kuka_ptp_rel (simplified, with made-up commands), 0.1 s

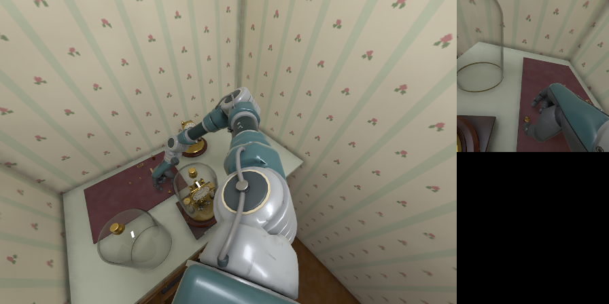R joints 66 74 -104 85 141 -35 -56, 453 -321 58, -20 29 -94, 82 57 0, 22, tips 15 21 124, 15 73 125, 6 43 74, -10 40 66, -21 39 60. Torso joints 822. Base. Head -73 49. Camera 76 -81 701, 20 -63 -75, -95 -30 0

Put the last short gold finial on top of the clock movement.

PTP_REL {A1 -1.34, A2 -0.72, A3 0.55, A4 -1.06, A5 0.98, A6 0.24, A7 -1.37}
GRIP(16.0)
